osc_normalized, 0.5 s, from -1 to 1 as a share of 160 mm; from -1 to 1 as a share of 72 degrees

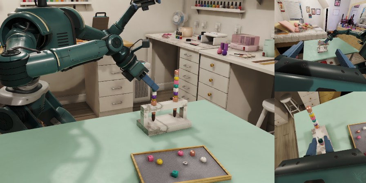R 517 -256 166, 64 27 -72, 40 -92 1, 25. L 450 288 421, 27 -96 -10, -95 -24 -22, 110. Base. Camera 569 -1219 470, -11 94 -32, 99 11 0

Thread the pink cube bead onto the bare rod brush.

[-0.180, -0.269, 0.025, 0.000, 0.000, 0.000, 0.55, 0.000, 0.000, 0.000, 0.000, 0.000, 0.000, -1.00, 0.000, 0.000, 0.000]
